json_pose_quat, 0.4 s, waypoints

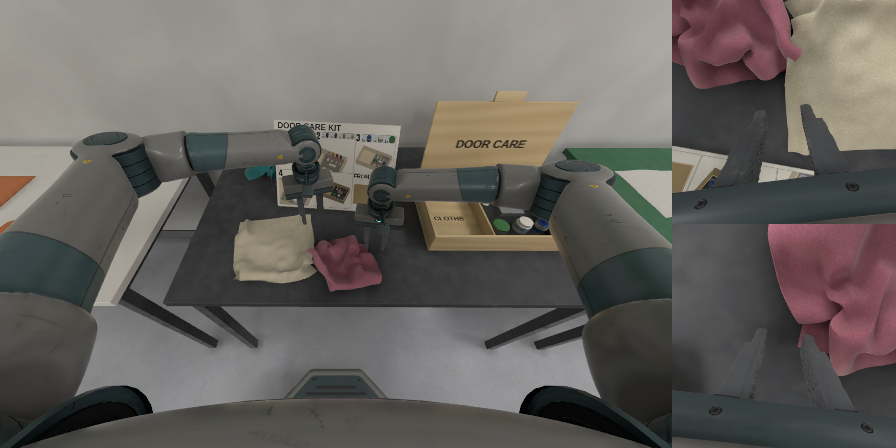R 553 -125 30, -1 -4 -100, 18 98 -4, 40. L 605 75 103, -1 0 -100, -26 96 0, 39. Base. Head 0 52. Camera 132 0 681, 61 0 -79, 0 -100 0
{"right": {"position": [0.553, -0.125, 0.030], "rotation": [0.001, -0.088, -0.996, 0.022], "gripper": 0.040}, "left": {"position": [0.605, 0.075, 0.103], "rotation": [0.002, 0.133, -0.991, -0.001], "gripper": 0.039}, "base": [0.000, 0.000, 0.000], "head": [0.000, 0.906]}

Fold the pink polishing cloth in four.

{"right": {"position": [0.552, -0.124, 0.016], "rotation": [0.001, -0.088, -0.996, 0.021]}, "left": {"position": [0.605, 0.074, 0.103]}}
